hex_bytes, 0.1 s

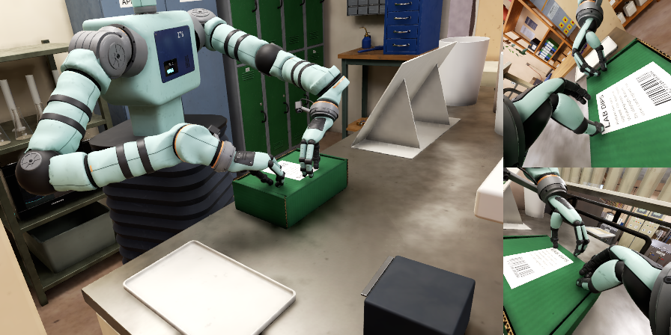R 13 367 775, 41 84 37, 88 -26 -39, 6, tips 12 31 104, 17 49 105, 4 49 105. L 102 364 816, -5 99 -12, 43 13 89, 49, tips 11 -9 105, 18 -70 105, 4 -70 105. Base. Camera 456, -4 39 92, 100 9 0

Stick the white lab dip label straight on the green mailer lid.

8168257C18137F6802D158017C27FF7FA82E8018008318007F88057817F68177DF58B7FE8288037FB7DC8017FF7D1804800800800
